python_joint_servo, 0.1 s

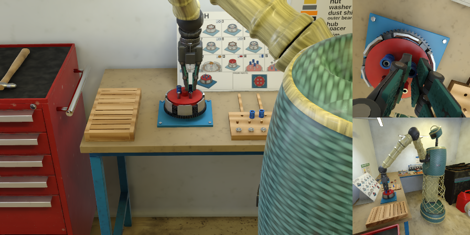R joints 123 13 -50 99 54 -45 -12, 571 -712 115, 0 1 -100, -95 -31 -1, 12. Torso joints 725. Base. Camera 103 688 895, 30 -80 -53, -94 -34 -3
arm.servo_j([2.142, 0.227, -0.866, 1.729, 0.936, -0.785, -0.218])
arm.gripper.move(0.012)
torso.move(0.725)
base.move(0.000, 0.000, 0.000)

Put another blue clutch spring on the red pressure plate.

arm.servo_j([2.143, 0.228, -0.866, 1.730, 0.935, -0.785, -0.218])
arm.gripper.move(0.022)
